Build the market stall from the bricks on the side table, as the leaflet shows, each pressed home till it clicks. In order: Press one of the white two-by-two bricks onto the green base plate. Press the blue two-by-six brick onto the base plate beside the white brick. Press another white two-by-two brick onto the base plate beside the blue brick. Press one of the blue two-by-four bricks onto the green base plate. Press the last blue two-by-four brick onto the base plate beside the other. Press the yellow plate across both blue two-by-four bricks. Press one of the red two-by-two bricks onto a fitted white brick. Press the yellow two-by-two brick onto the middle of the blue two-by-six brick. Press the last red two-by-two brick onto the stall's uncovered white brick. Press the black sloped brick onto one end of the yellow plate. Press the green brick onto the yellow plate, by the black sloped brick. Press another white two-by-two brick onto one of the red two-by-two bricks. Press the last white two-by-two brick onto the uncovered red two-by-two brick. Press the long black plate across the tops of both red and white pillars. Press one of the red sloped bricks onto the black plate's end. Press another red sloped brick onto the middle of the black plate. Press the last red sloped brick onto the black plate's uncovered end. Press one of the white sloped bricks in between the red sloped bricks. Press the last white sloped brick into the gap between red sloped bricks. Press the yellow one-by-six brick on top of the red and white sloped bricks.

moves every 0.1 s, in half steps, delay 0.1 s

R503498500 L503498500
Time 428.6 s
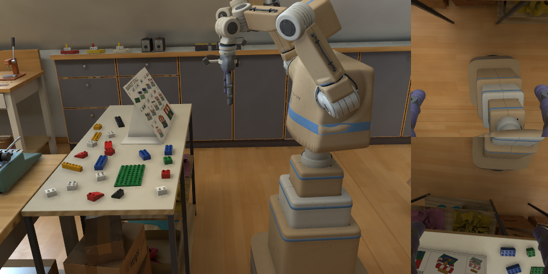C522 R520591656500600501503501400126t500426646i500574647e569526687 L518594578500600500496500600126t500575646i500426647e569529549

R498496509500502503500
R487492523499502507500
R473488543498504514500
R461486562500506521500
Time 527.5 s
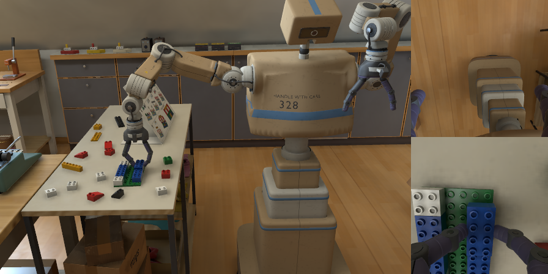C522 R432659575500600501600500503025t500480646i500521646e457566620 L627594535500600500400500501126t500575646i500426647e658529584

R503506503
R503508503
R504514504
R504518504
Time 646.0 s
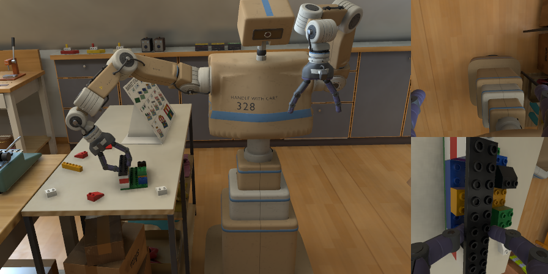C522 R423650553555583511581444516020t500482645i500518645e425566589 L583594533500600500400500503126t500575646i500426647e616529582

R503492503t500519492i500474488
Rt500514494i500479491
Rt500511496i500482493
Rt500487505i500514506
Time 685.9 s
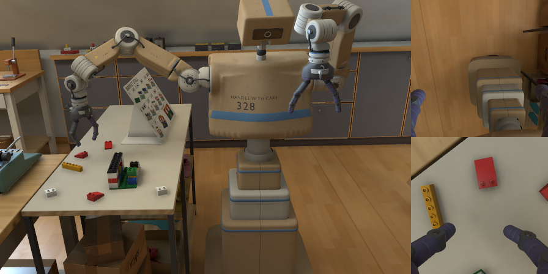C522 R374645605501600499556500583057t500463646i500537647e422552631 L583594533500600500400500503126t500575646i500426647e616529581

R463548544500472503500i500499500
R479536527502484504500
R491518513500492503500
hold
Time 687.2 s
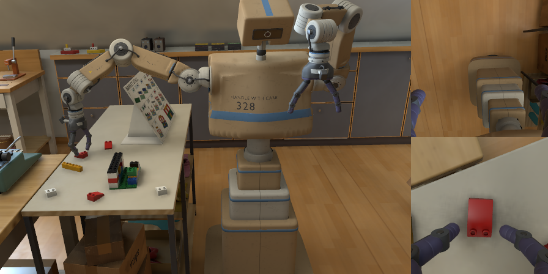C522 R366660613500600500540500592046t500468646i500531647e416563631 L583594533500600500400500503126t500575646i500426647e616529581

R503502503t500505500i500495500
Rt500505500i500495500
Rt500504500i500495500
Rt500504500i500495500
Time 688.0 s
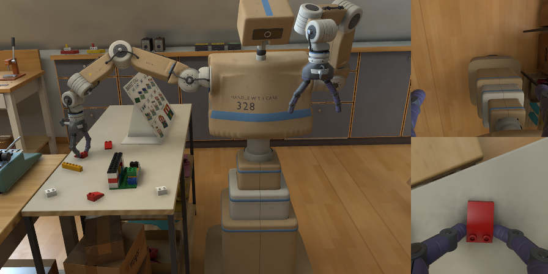C522 R366662613500600500540500592028t500478646i500522647e416564631 L583594533500600500400500503126t500575646i500426647e616529581

Rt500523490i500467484
R506494500500504500500t500524490i500467484
R514478494500518500500i500467484
R523458486500534500500
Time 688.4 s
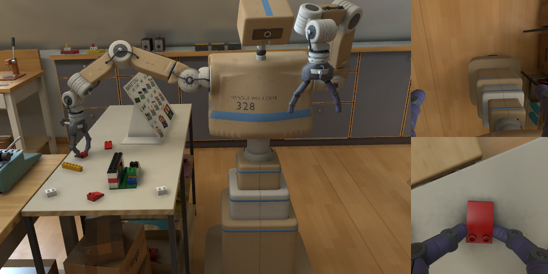C522 R367662613500600500543500590025t500479645i500521646e416564631 L583594533500600500400500503126t500575646i500426647e616529581

R537430477500556500500
R548412468501574499500
R551406465501582499500
R552414463500582497500
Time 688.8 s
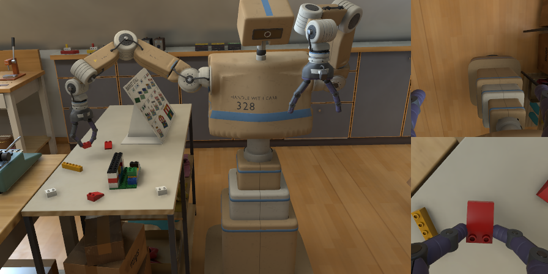C522 R375646607499600500578500562025t500479645i500521646e420556634 L584594533500600500400500503126t500575646i500426647e616529581

R552438463499584499500
R553462465500584497500
R552480463500584497500e503496497
R552492463500586497500e504492490
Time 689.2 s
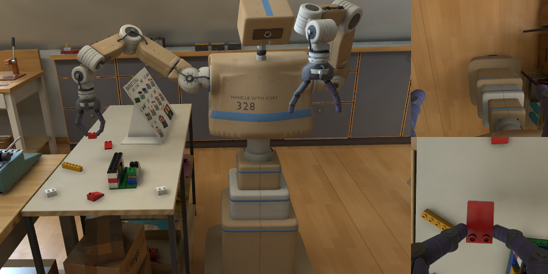C522 R386635598499600500600501504025t500479645i500521646e424551637 L583594533500600500400500503126t500575646i500426647e616529581

R553498465500584497500e501496490
R555498463499586499500e499498489
R552502463499584499500e498500487
R553506465499584499500e493506483
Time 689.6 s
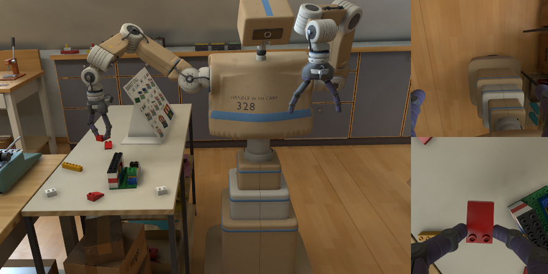C522 R397635590499600500582501443025t500479645i500521646e425549636 L583594533500600500400500503126t500575646i500426647e616529582

R553512465499584499500e492506479
R551518465499584499500e489512477
R545520468499574499500
R540518474499564499500
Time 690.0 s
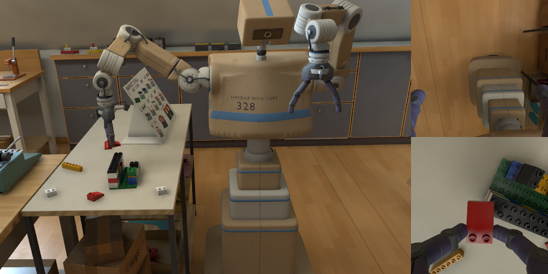C522 R407638582499600500534501406025t500479645i500521646e423550632 L583594533500600500400500503126t500575646i500426647e616529582

R527512484499544499500
R515508492499524499500
hold
R504498501499502499500
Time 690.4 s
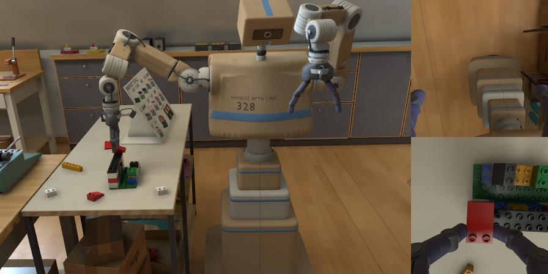C522 R412642578500600500506500400025t500479645i500521646e421554630 L583594533500600500400500503126t500575646i500426647e616529582

hold
hold
hold
R501504501503500500500
R501510501
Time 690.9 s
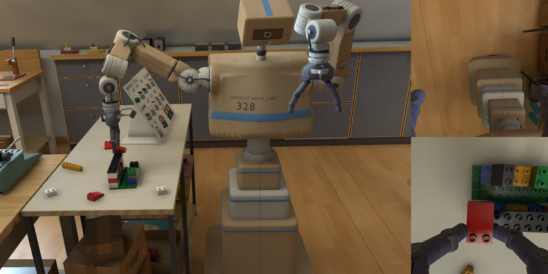C522 R412642578500600500506500400025t500479645i500521646e421554630 L583594533500600500400500503126t500575646i500426647e616529582

R501510501
R503506503
R503508503
R504516504
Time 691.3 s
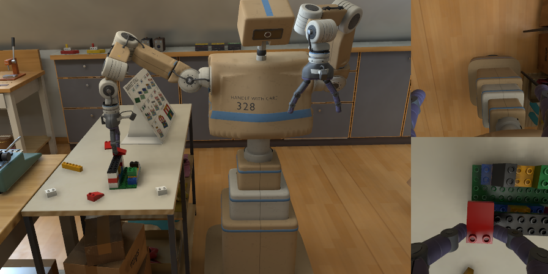C522 R412644578500600501506501400025t500479645i500521646e420555628 L583594533500600500400500503126t500575646i500426647e616529582

R503520505
R503518505
R504516504
R503514503
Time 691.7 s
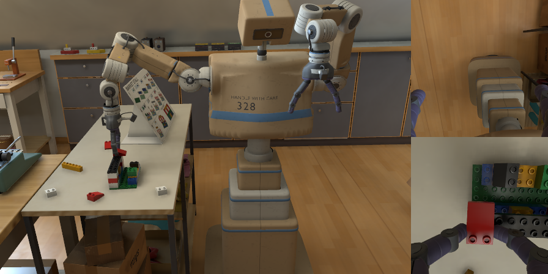C522 R412645578500600500506500400025t500480645i500521646e419556629 L584594533500600500400500503126t500575646i500426647e615529582

R503506503
R503498503
R503496503
R503498503
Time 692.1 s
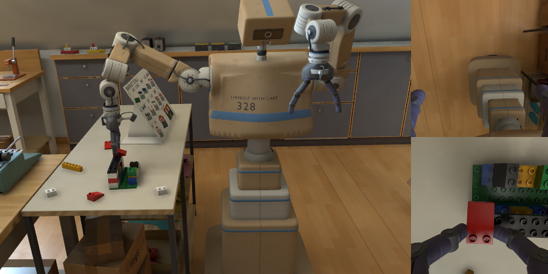C522 R412645578500600501506501400025t500480645i500521646e419556628 L583594533500600500400500503126t500575646i500426647e615529582

hold
hold
R501498501t500517493i500474489
R501496501t500506498i500490497
Rt500499500i500501500
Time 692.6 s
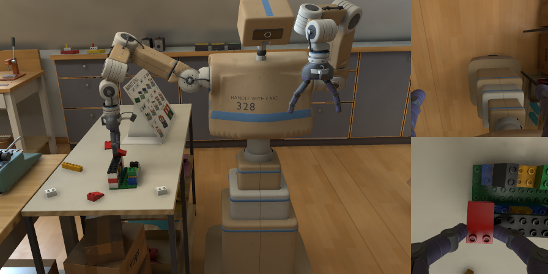C522 R412645578500600501506501400026t500479645i500521646e419556628 L583594533500600500400500503126t500575646i500426647e616529582

R502492504t500497500i500503500
R500474506t500496500i500505500
R499456510500494500500t500486500i500513500e520466505
R490444532500476500500t500488500i500512500e529456521
R480442558500456500500t500492500i500508500e533460544
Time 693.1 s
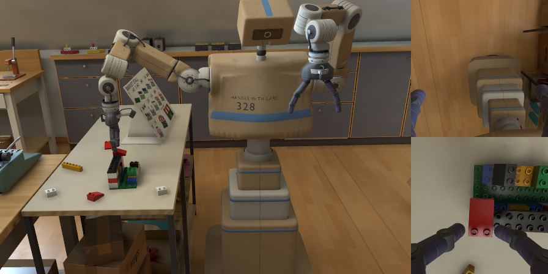C522 R412640579500600501508501400039t500472646i500528646e422552630 L583594533500600500400500503126t500575646i500426647e616529582

R470462581500438500500e531472558
R464484594500426500500e529482558
R460494601500418500500
R459496603500418500500e527494554
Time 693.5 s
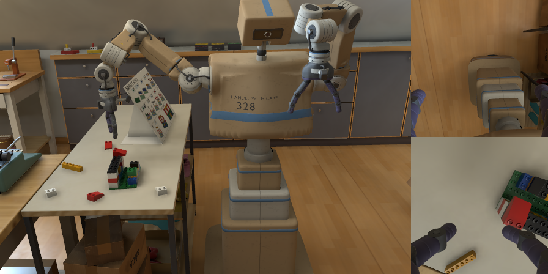C522 R406632594500600500549500413054t500464646i500535646e429546642 L583594533500600500400500503126t500575646i500426647e616529582

R461498600500420500500e517508550
R461504600500420503500e514512545
R461528600500420503500
R461552600501420501500
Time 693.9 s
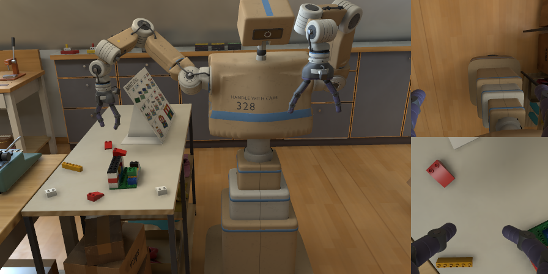C522 R397633616501600499590499456054t500464646i500535646e434546655 L583594533500600500400500503126t500575646i500426647e616529581

R466572588501430501500
R471582574500440503500
R479570554502456504500
R489550533502474504500
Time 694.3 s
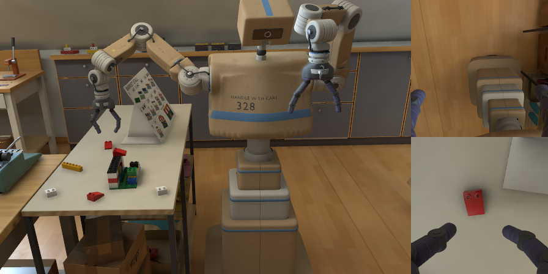C522 R389648635502600499600499508054t500464646i500535646e433552660 L583594533500600500400500503126t500575646i500426647e616529581

R498524514500488503500
R500504503
hold
R501498501501500501500
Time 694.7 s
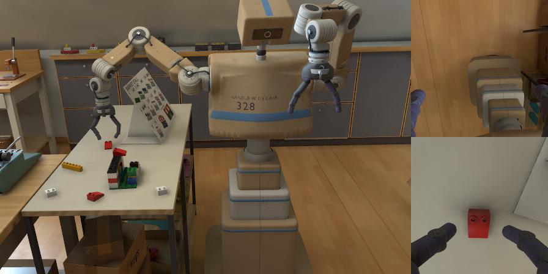C522 R387655640500600499598500520054t500464646i500535646e431555660 L583594533500600500400500503126t500575646i500426647e616529581

hold
hold
hold
hold
R500512500t500504500i500495500
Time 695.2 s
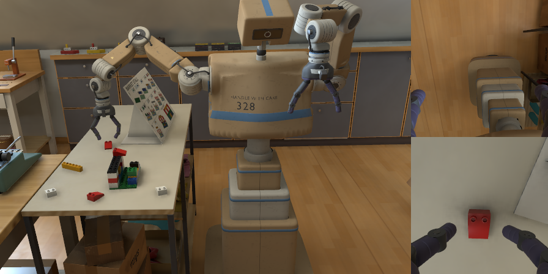C522 R387655640500600500598500520054t500464646i500535646e431555660 L583594533500600500400500503126t500575646i500426647e616529581

R500528500
R501530501t500504500
R501520501t500504500i500495500
R503510503t500504500
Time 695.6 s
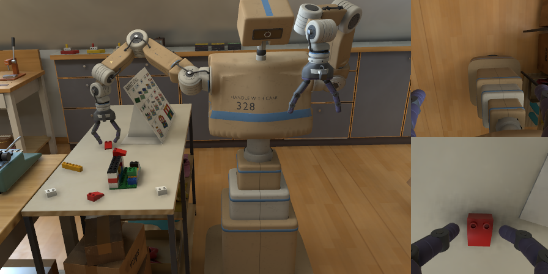C522 R387661639500600500598500520046t500468646i500531646e429558660 L583594533500600500400500503126t500575646i500426647e616529581

R501502501t500504500i500496500
Rt500504500i500496500
R501498501t500504500i500496500
Rt500504500i500496500
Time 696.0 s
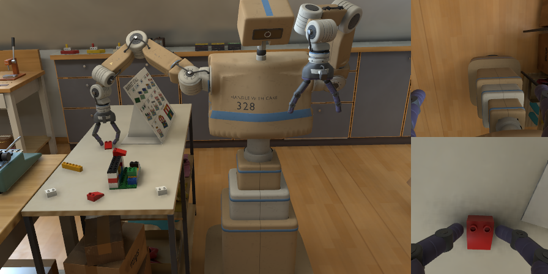C522 R387662639500600500598500520036t500473646i500526646e428559660 L583594533500600500400500503126t500575646i500426647e616529581

Rt500504500i500496500
Rt500504500i500496500
Rt500501500i500499500
Rt500507498i500488496
Rt500516494i500475490
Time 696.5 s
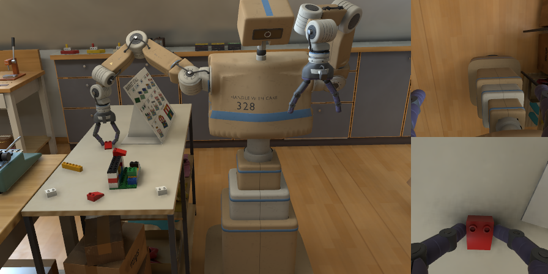C522 R387662639500600500598500520029t500477646i500523647e428559660 L583594533500600500400500503126t500575646i500426647e616529581

R501494501t500523490i500467484
R503480500500498500500
R507462493500494500500t500523490i500468485
R516436464500480500500
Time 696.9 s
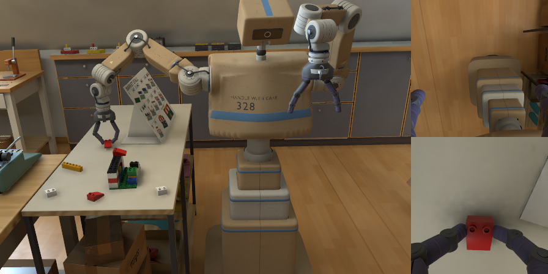C522 R387660639500600500598500521025t500479645i500520646e429558660 L583594533500600500400500503126t500575646i500426647e616529581

R525414431500464500500
R534398402500448500500
R543396383499436499500e510456456
R544402376500434497500e492482458
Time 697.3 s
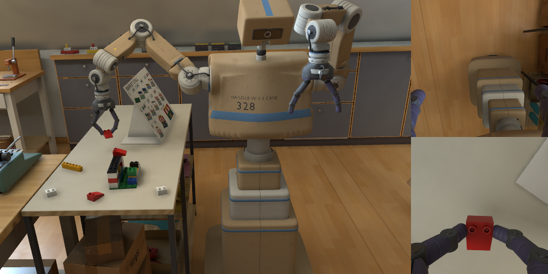C522 R393641622499600501587501550025t500479645i500521646e433547654 L583594533500600500400500503126t500575646i500426647e616529581

R543412377499434499500e490482442
R544436373499432499500e492476423
R546466374500432497500
R547502373500432497500
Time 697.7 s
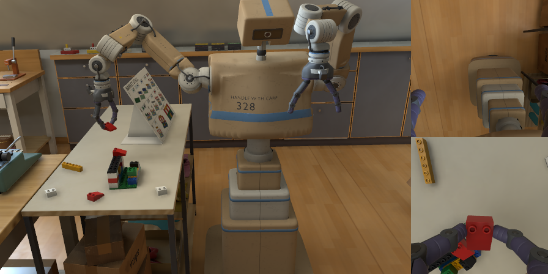C522 R402625595499600501552500586025t500479645i500521646e433541642 L583594533500600500400500503126t500575646i500426647e615529582

R544536376497434497500
R538558389497440497500
R533564409496450499500
R525556436496464499500
